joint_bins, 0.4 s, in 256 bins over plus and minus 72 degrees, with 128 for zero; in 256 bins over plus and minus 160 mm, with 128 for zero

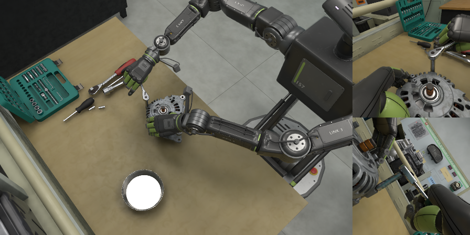R joints -1 83 -10 96 -20 4 77, 549 -480 873, 71 -10 -70, 66 45 60, 0, tips 25 61 112, 20 42 62, 5 40 64, -9 38 59, -20 32 53. L joints 84 -20 -85 42 85 -46 37, 517 -301 859, -27 -39 -88, -84 54 2, 96, tips 23 9 124, 23 -108 123, 2 -100 125, -13 -102 121, -28 -104 102. Torso joints 298. Camera 855 181 1968, -30 -37 -88, -76 65 -1

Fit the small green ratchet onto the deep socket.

127 124 131 126 130 130 128 0 128 128 128 128 128 128 128 128 128 128 128 128 128 128 128 128 128 128 128 128 128 128 220 128 128 128 128 128 128 128 128 128 128 128 128 128 128 128 128
